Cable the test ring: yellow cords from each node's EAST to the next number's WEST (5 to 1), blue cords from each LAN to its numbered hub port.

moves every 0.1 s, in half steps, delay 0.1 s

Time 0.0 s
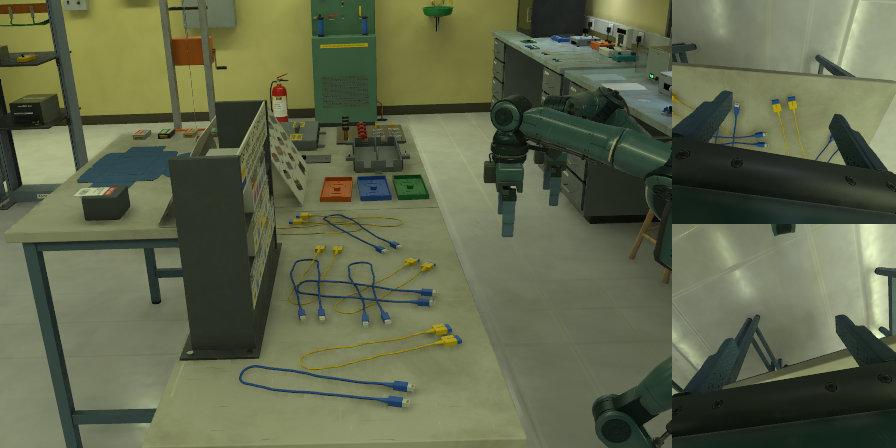C522 R628651658500600500486500401110e675608715 L579632568500600500486500401110e639594525

hold
R500496500 L500496500
R500488500e500488500 L500488500e500488500
R500476500e500474500 L500476500e500474500
R500464500e500462500 L500464500e500462500
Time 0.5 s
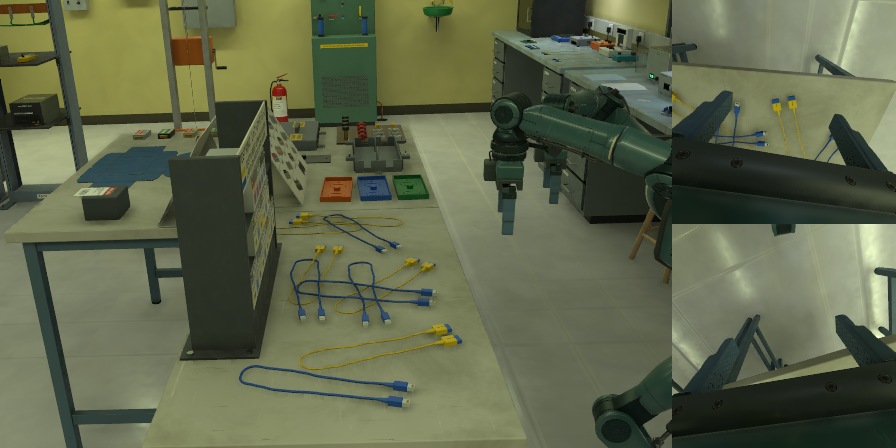C522 R627649658500600500486500401110e675607715 L579630568500600500486500401110e639593525

R500454500e500458500 L500454500e500458502
R500448500e500456498 L500448500e500456504
R500450500e500456498 L500450500e500458502
R500456500e500458500 L500454500e500458500
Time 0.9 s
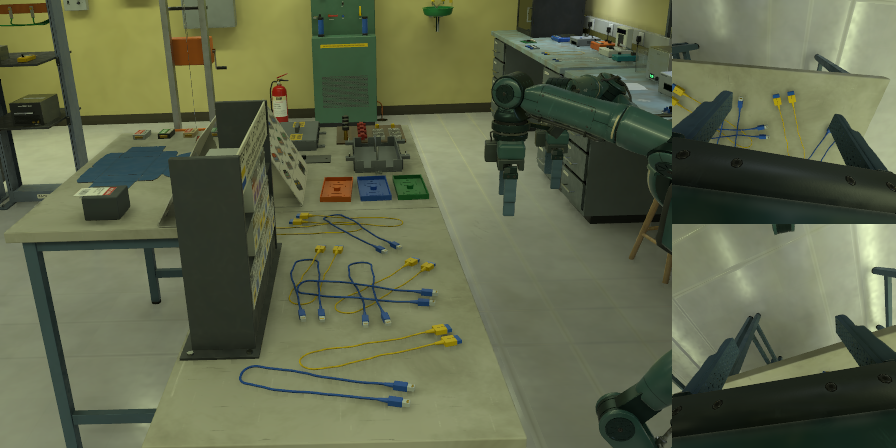C522 R628639658500600500486500401110e675598715 L579620568500600500486500401110e639584526

R500458500e500458500 L500458500e500458500
R500462500e500460500 L500462500e500458498
R500460500e500458500 L500462500e500458500
R500458500e500458500 L500458500e500458500
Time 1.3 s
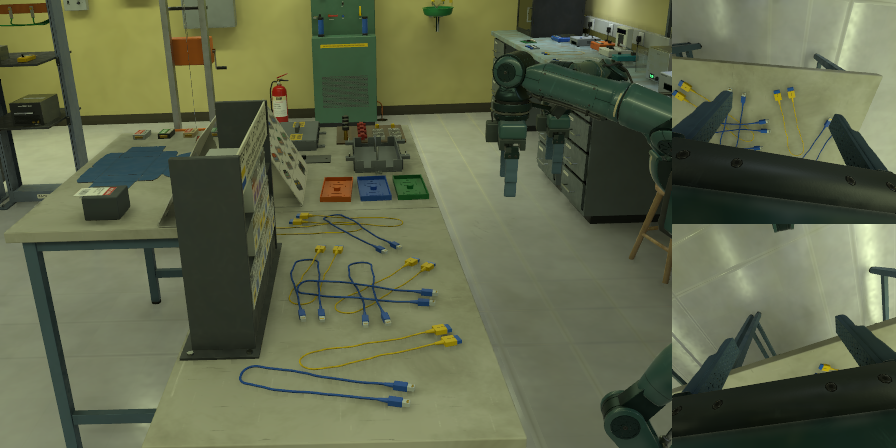C522 R628630658500600500486500401110e675589715 L579611568500600500486500401110e639575526

R500458500e500458500 L500456500e500458500
R500458500e500458500 L500458500e500458500
R500460500e500458500 L500460500e500458500
R500458500e500458500 L500460500e500458500
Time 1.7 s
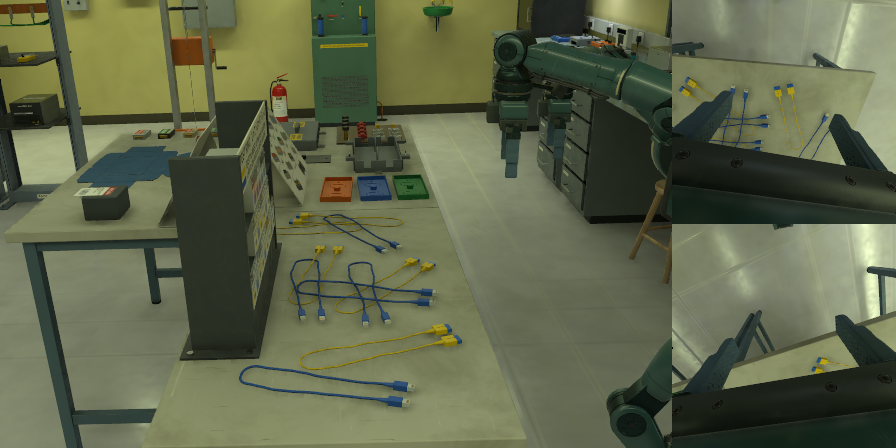C522 R628621658500600500486500401110e675580715 L579602568500600500486500401110e639566526

R500460500e500458500 L500458500e500458500
R500460500e500458500 L500460500e500458500
R500460500e500460500 L500460500e500458500
R500462500e500460502 L500464500e500460498
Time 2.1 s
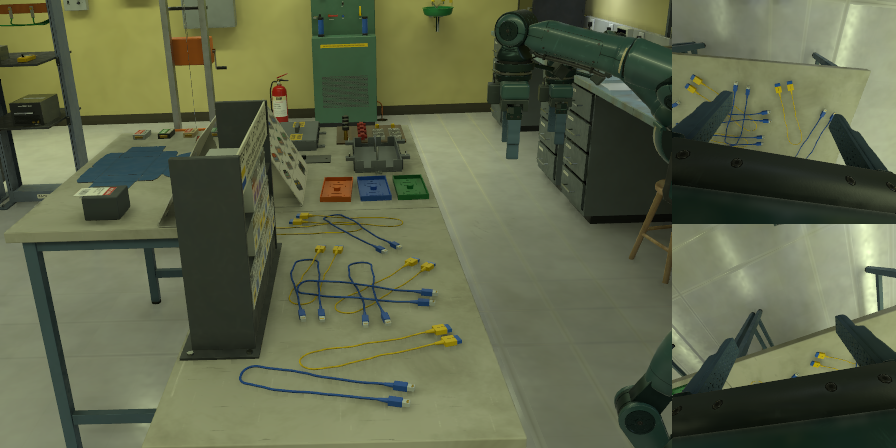C522 R628612658500600500486500401110e676571715 L579594568500600500486500401110e639557526

R500472500e500464502 L500472500e498462494
Re500478502 L500486500e498478496
R500498500
hold
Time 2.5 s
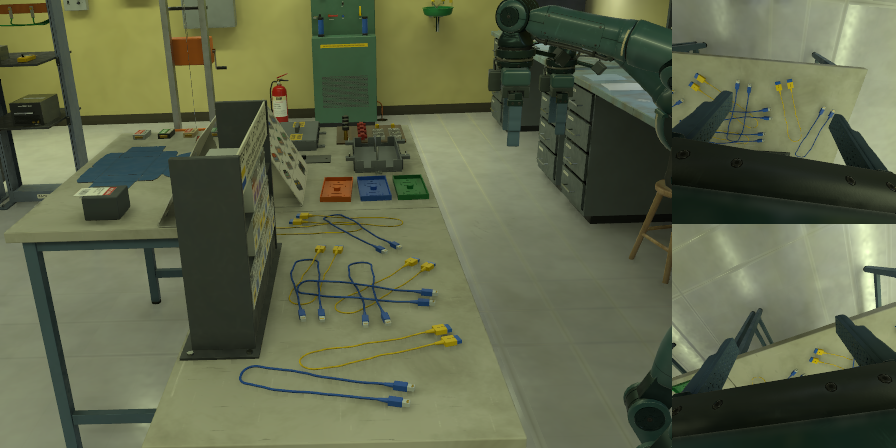C522 R628608658500600500486500401110e675564715 L579589568500600500486500401110e639550525

hold
hold
R500498500 L500500500500500500460
L502510494500502502460
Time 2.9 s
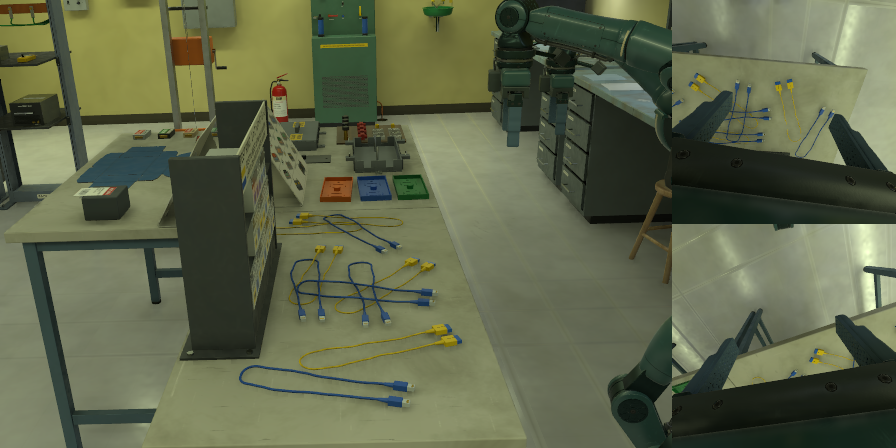C522 R628607658500600500486500401110e676564715 L579589568500600500486500401110e639550525

L505522482502502506460e505508460
L509540465503504514460e514518427
L514558451505508518460e518534403
L517574441504510522460e525550388
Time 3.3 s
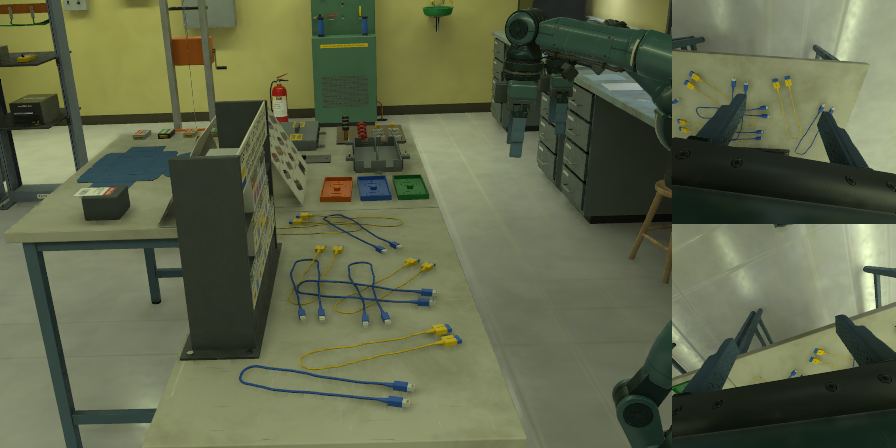C522 R628607658500600500486500401110e676564715 L580596563493600501483500401077e640552517

L517584433506512525465e538558385
L522588430506512527500e543576385
L524588430506512527500e549588392
L522590432508512527500e558598400
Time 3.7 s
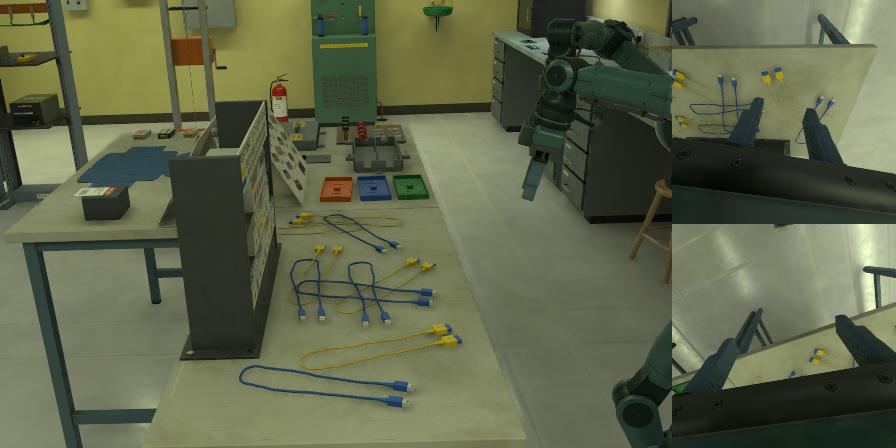C522 R628607658500600500486500401110e676564715 L585613549475597506475500403041e648565493

L522590432508512525500e566612409
L522590430508512525500
L522586430508512525500
L521578438508510523500
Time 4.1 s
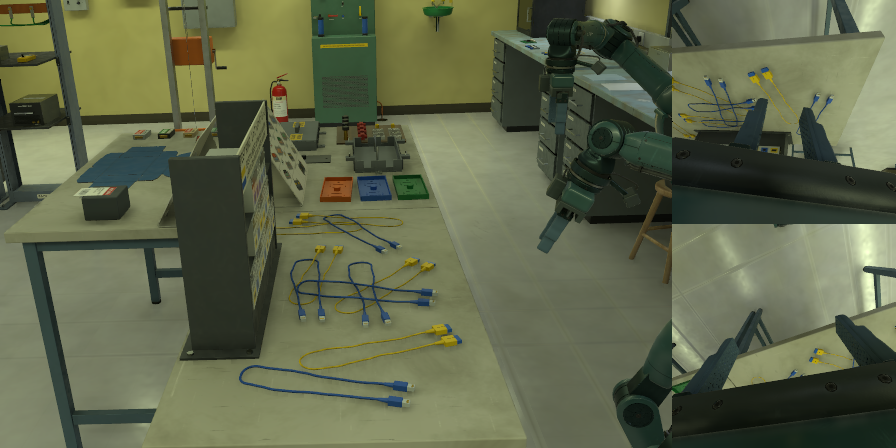C522 R627607658500600500486500401110e676564715 L590632535458589515466500406037e662588474

L518568447509508519500
L513548461505506512500
L508530475503504508500
L503514488
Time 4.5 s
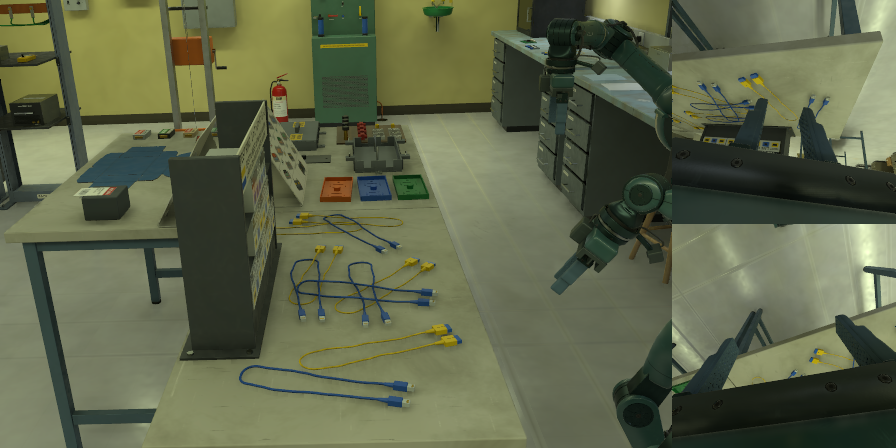C522 R628607658500600500486500401110e676564715 L593645525448582522460500408037e680607467

hold
L500500500
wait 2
B505500501
B515501504
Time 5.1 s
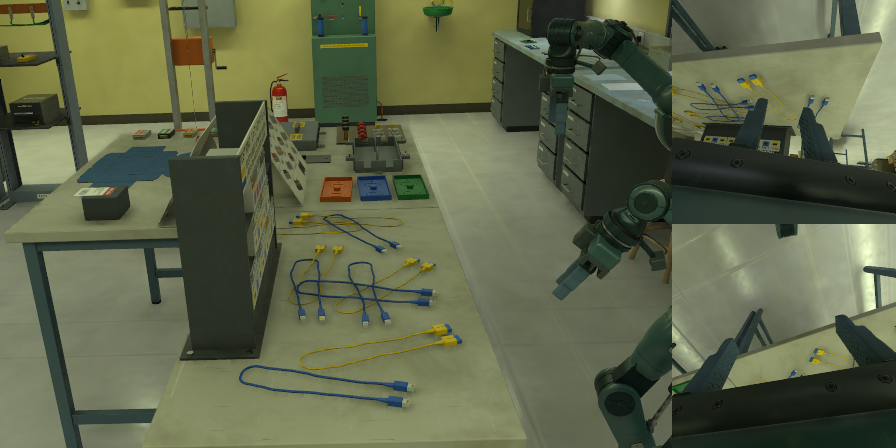C522 R628607658500600500486500401110e676564715 L594646524447582523460500408037e683609467

B526503506
B537504509
B546504511
B553505513
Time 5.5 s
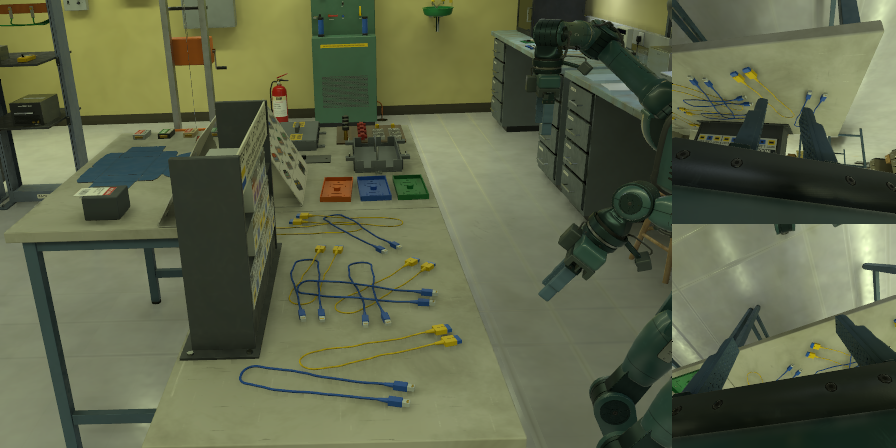C522 R617607657500600500487500401110e664564715 L585646522447582522462500408037e675609467

B559506514
B564507515
B567507516
B568507516
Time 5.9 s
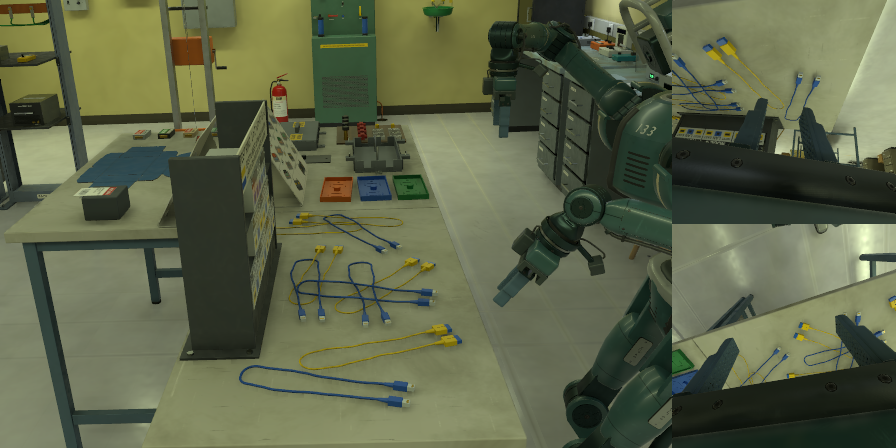C522 R590607654500600500491500400110e634564714 L564646518446582520465500406037e656609466

B568507516
B565506516
B561506515
B555506513
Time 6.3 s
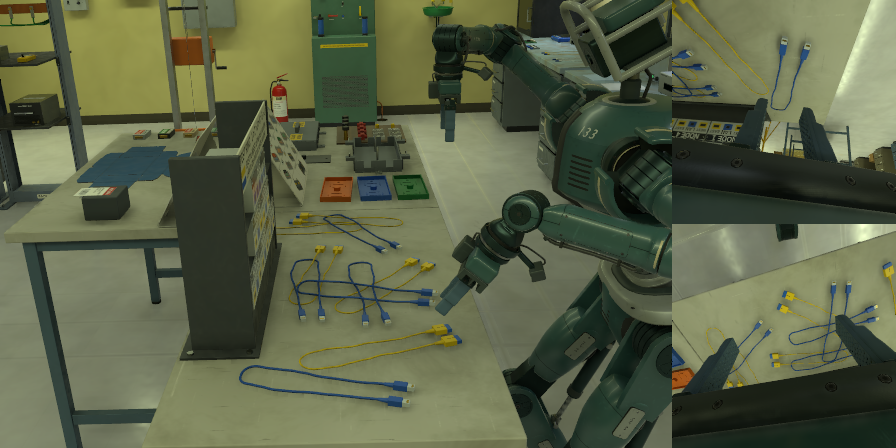C522 R558607649500600500496500400110e600564711 L538646512445582517470500405037e633609465

B548505511
B540504509
B531503507
B520502505
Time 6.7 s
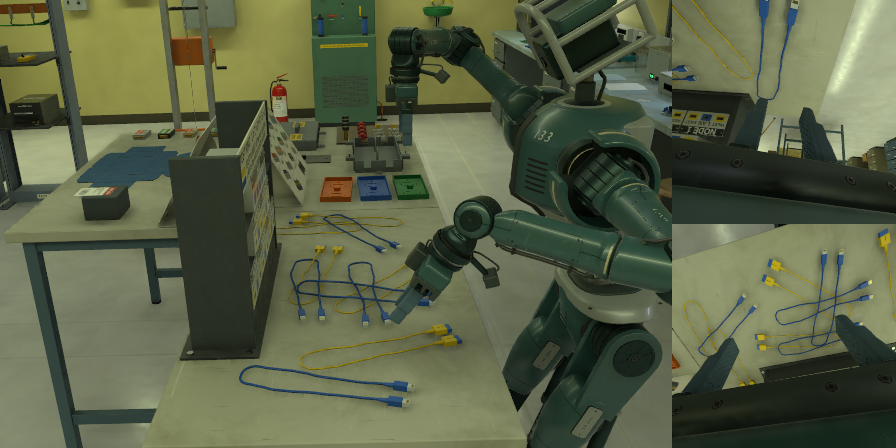C522 R535607645500600500500500400110e575564708 L520646507445582515473500404037e616609463

B509500503
hold
hold
hold
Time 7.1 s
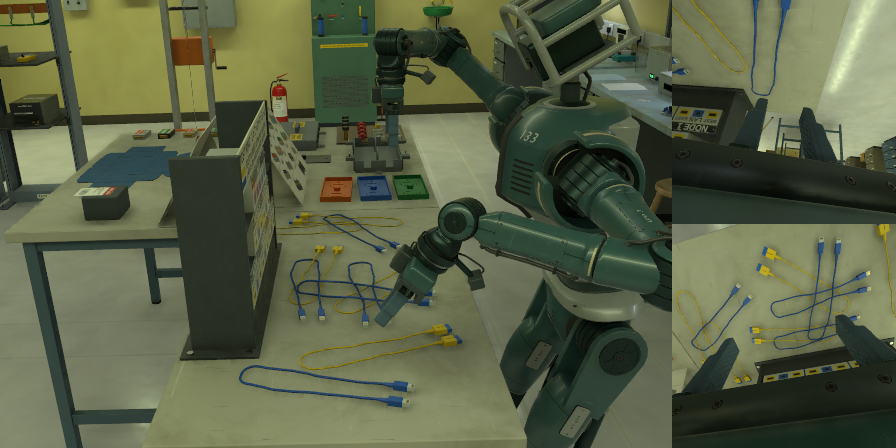C522 R529607644500600500501500400110e568564707 L516646506445582515474500403037e612609463

hold
hold
hold
hold
R500502496498500500500
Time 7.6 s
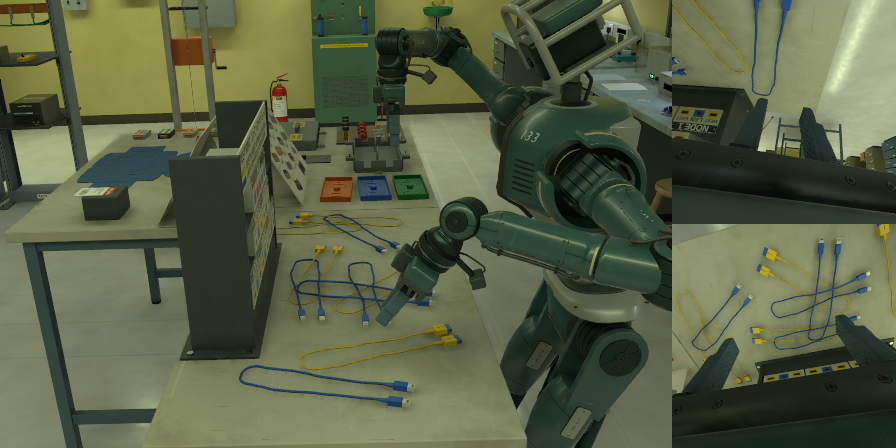C522 R530607644500600500501500400110e568564707 L516646506445582515474500403037e612609463

R503504488494500496500
R508510477489502491500
R511514461481504488500
R517516443473506482500e486510497
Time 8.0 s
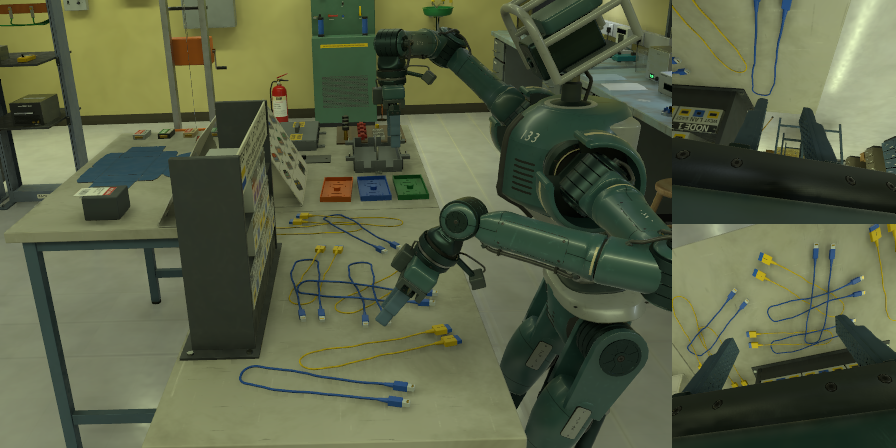C522 R530608641503600496500496400110e567565707 L516646506445582515474500403037e612609463

R520516427466508477500e482512495
R523512416460512471500e478518494
R524504404455518464500e474526494
R523492395449524458500e470532494
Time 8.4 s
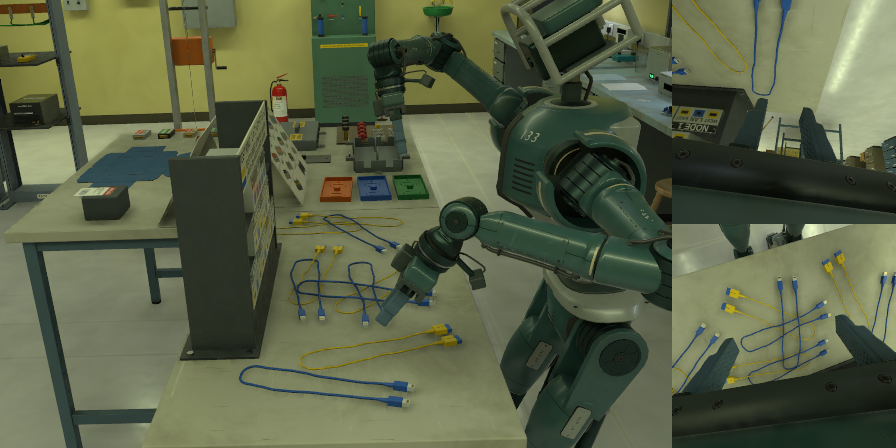C522 R535611627518594473491474404110e564568706 L516646506445582515474500403037e612609463

R517478389446532451500e468536493
R507466388444538443500e468540493
R491456393445544435500e469546491
R468448401448550428500e469552491
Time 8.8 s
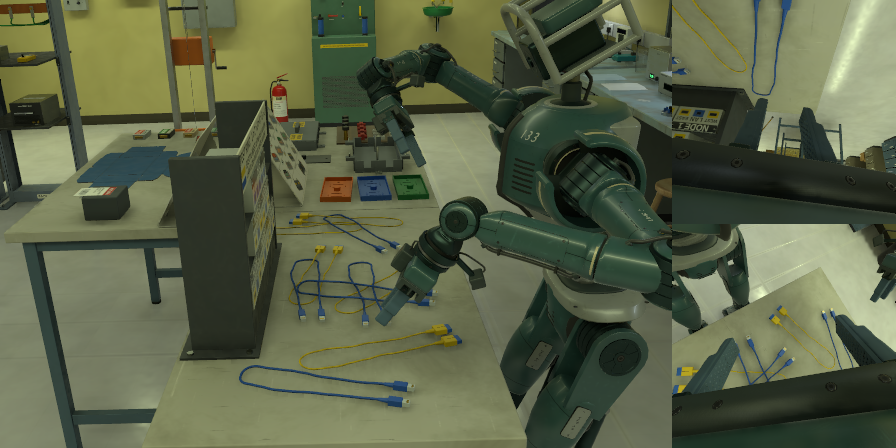C522 R539608604538567436458450424110e557575704 L516646506444582515474500403037e612609463

R443446411452556420500e469556491
R418454427457562410500e471562492
R394474443462564403500e475564492
R375504462468564399500e475566486
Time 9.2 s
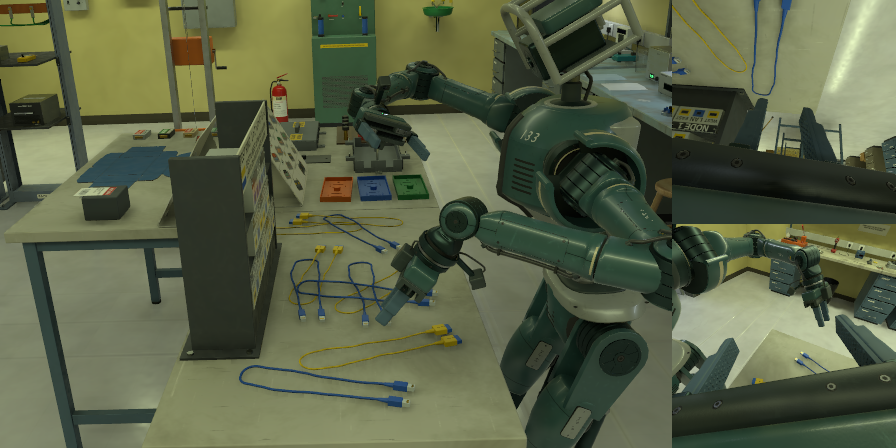C522 R529597585530518406410471466110e550586701 L516646506444582515474500403037e612609463

R363536479477564394500e481572490
R352564496479566384500e483572487 Le498496500
R340582513480568376500
R339598529477566370500
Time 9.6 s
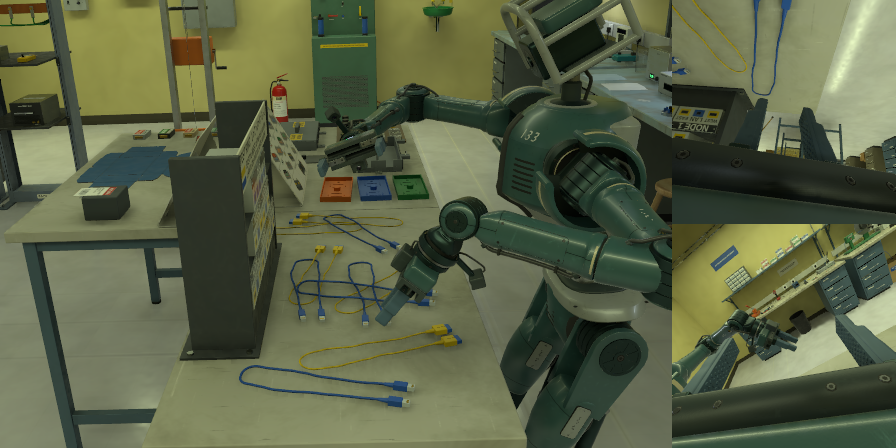C522 R501603579486494401411545510110e546600698 L516646506444582515474500403037e612609463

R354610542473564367500
R381628551471562369500
R416640549470558373500
R450648544470554379500e498568474
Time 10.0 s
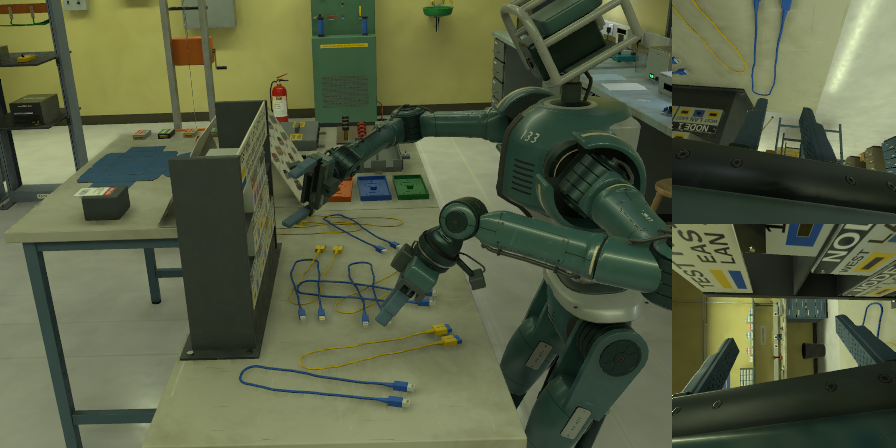C522 R470626586445515418495598521110e543612693 L516646506445582515474500403037e612609463

R481644537471550385500e502564476
R506634529474544396500e504554478
R518638530482540400500e504546480
R520632522484534406500e502540478
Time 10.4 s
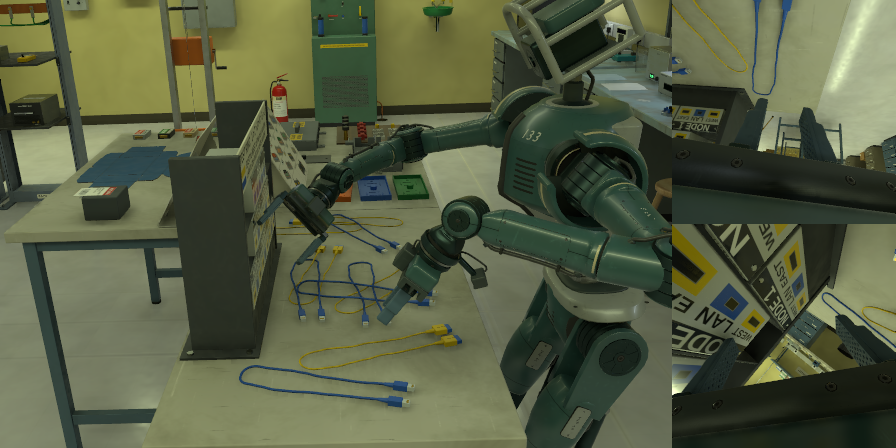C522 R466652593445546431571570490110e543624689 L517645506444582515474500403037e613608463

R529608510487526419500e500534476
R536568497487520435500e500526478
R540544499490516449500e503522486
R528532500493510463500
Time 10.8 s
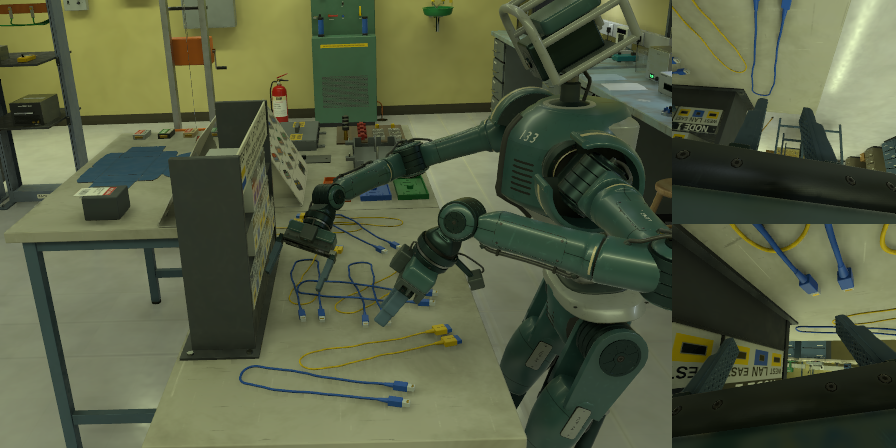C522 R471673595462566435593524470110e544632685 L515646506445582515474500403037e612609463

R516522501498506478500
hold
R502500500500500498500
hold
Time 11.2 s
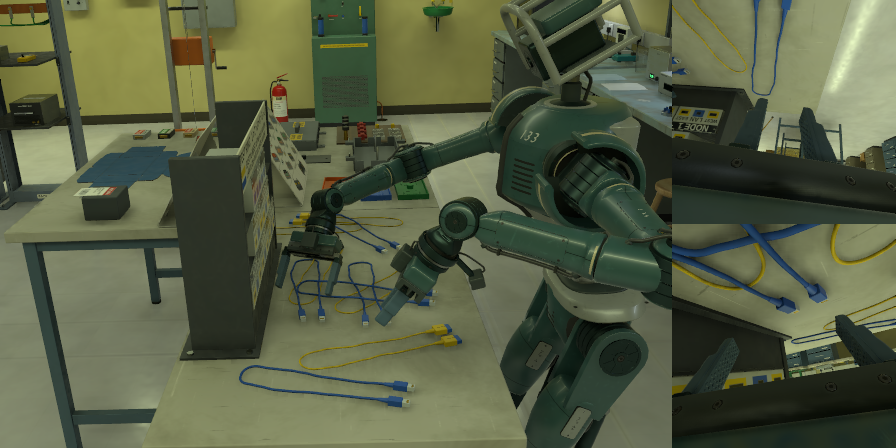C522 R476679596474571434593500463110e545634684 L516646506445582515474500403037e612609463

hold
R500504498500500500460
R500506496500500502460
R498510494500500502460
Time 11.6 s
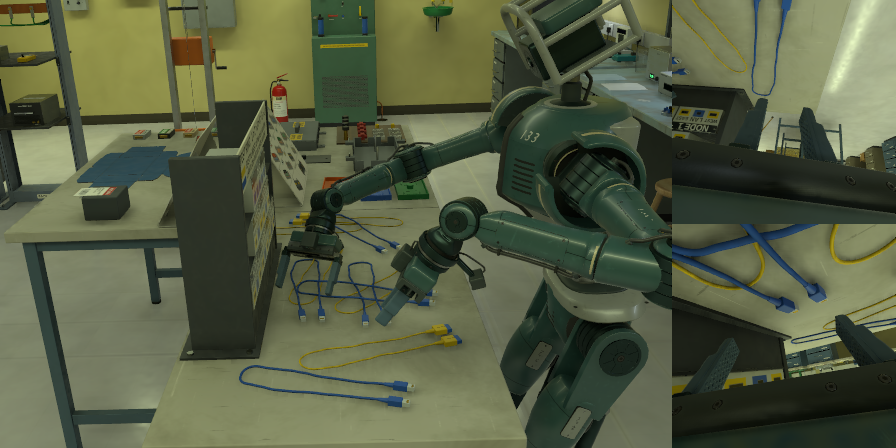C522 R476679595474571434593500463109e545634684 L516646506445582515474500403037e612609463

R497512490500500500460
R497516488500500500460
R497516486500500500460
R497516488500500500461
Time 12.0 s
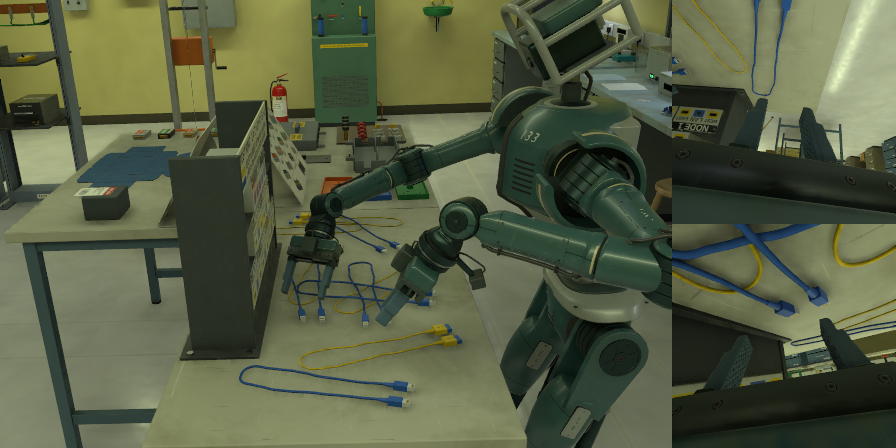C522 R476682593474571434593500463073e544636682 L516646506445582515474500403037e612609463

R497514488
R497516488
R497518488
R497520488
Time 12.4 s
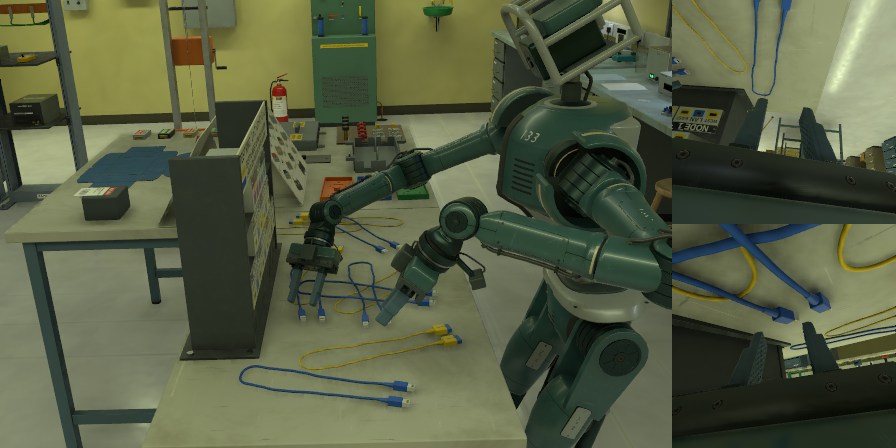C522 R475685591474571434593500463037e544637679 L516646506445582515474500403037e612609463

R497522492
R498520494
R498514496
hold
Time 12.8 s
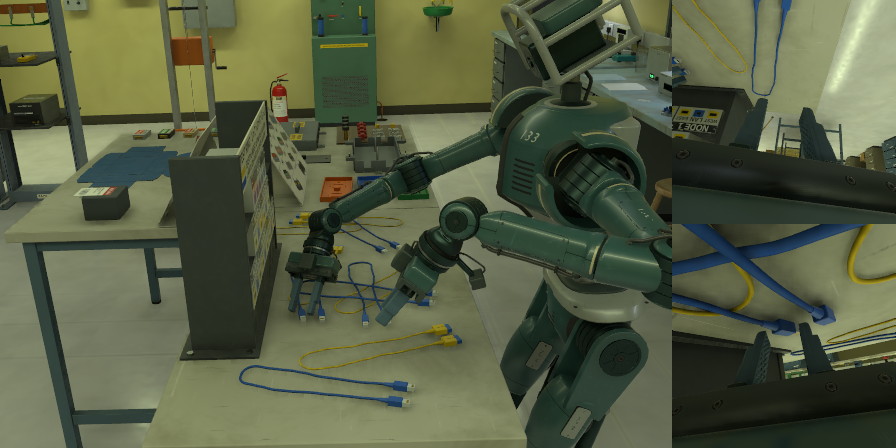C522 R475689589474571434593500463034e544639675 L516646506445582515474500403037e612609463

hold
R500500500500500500466
hold
R500502500
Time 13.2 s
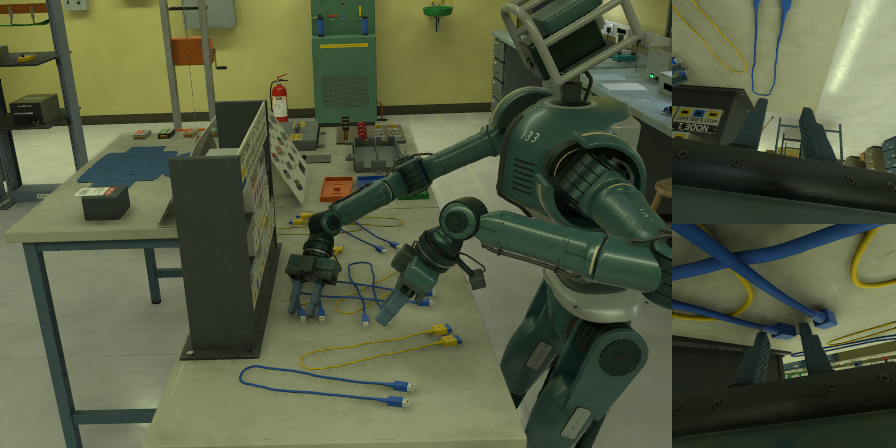C522 R475690588474571434593500463031e544640675 L516646506445582515474500403037e612609463

hold
hold
hold
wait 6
R500494500
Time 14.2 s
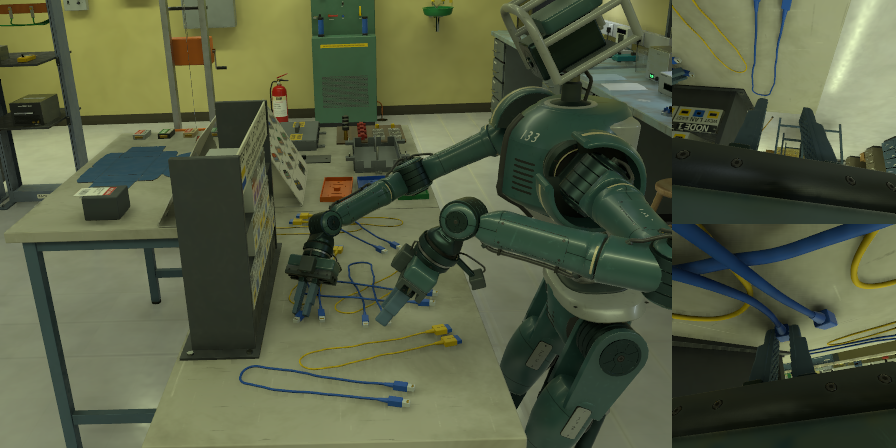C522 R475690588474570434593500463013e544640675 L516646506445582515474500403037e612609463

R502482500
R500460500
R500444498
R498432496500508500500
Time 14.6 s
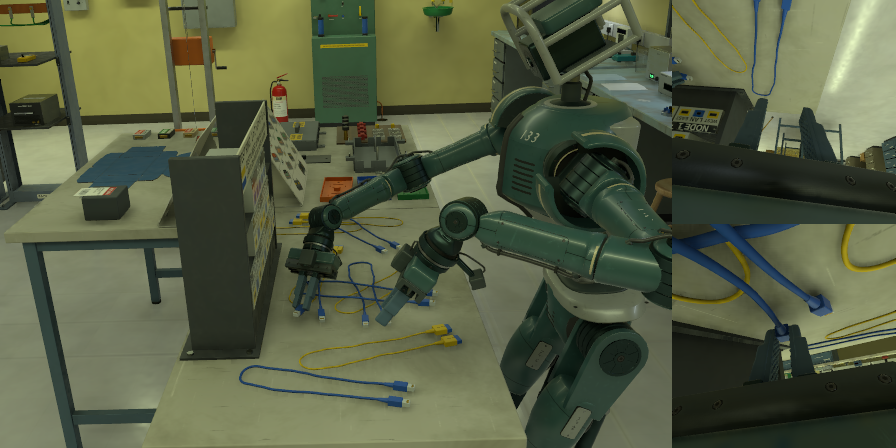C522 R475685589474571434593500463013e544638676 L516646506445582515474500403037e612609463

R500430494500516500500e488460519
R501442492500530500500
R501456488500542500500
R501474484500554500500
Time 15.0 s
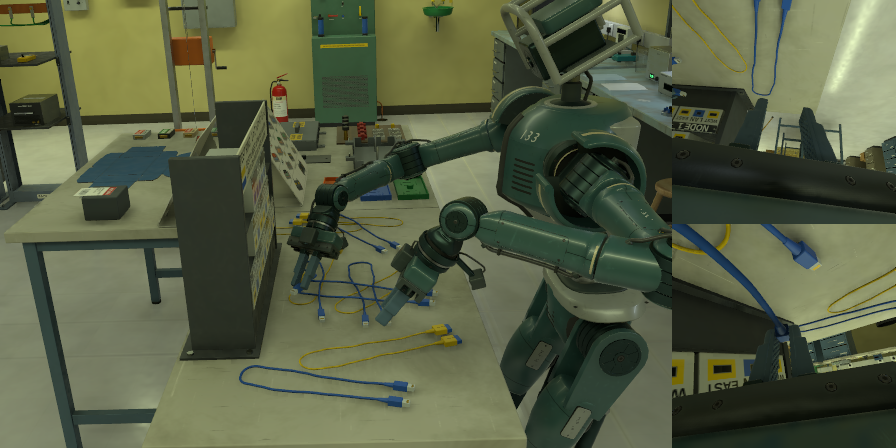C522 R475672587464571439586500449013e542631680 L516646506445582515474500403037e612609463

R501482484500560500500
R503486484500564500500
R503486486500566502500
R503486486500566502500
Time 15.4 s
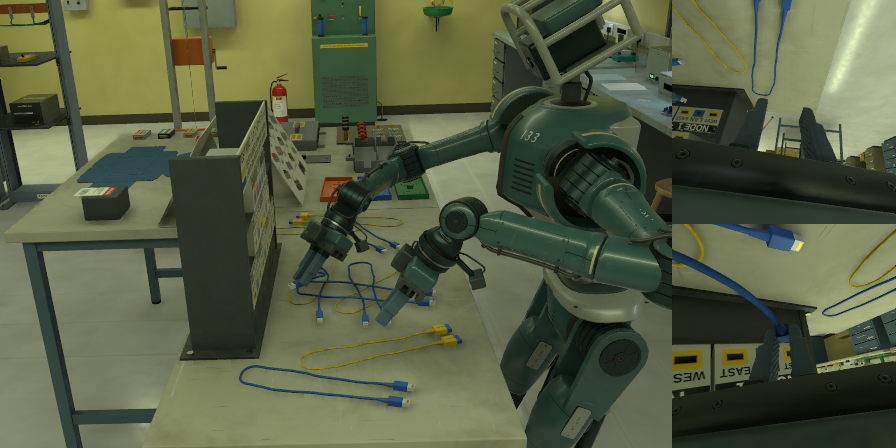C522 R476668584442571461556501417013e540631675 L516646506445582515474500403037e612609463

R505486486500564502500
R499488490500558500500
R493492491500550500500
R476500494500536500500
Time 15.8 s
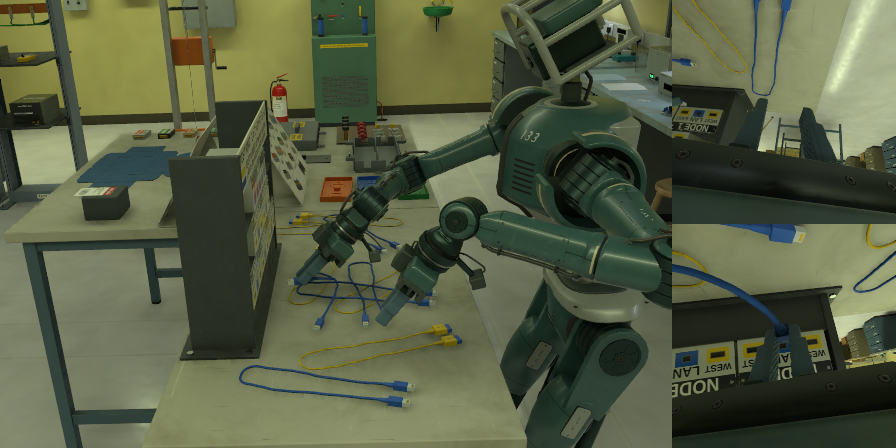C522 R476665582430571490516501401013e539634660 L516646506445582515474500403037e612609463

R462504497500522500500
R454508500500512500500
R456508500
R466508501
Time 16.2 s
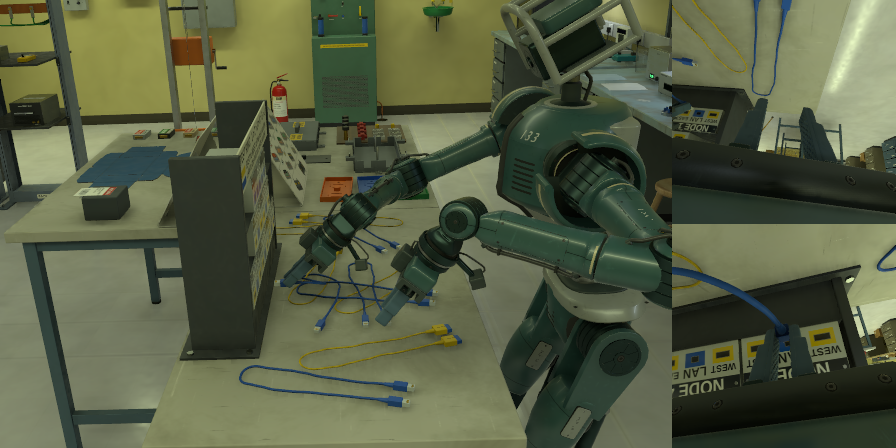C522 R468666581429571501500501400013e538633650 L516646506445582515474500403037e612609463

R478504500
R490502499
R496500500
hold
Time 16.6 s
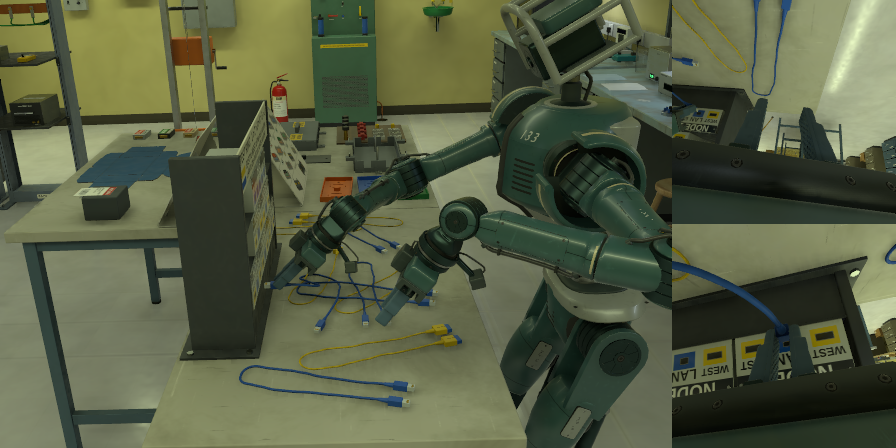C522 R464667581429571500500501400013e538632647 L516646506445582515474500403037e612609463

hold
R494498502496500502500
R488496501
R488498503496500500500e496492502
R488498501
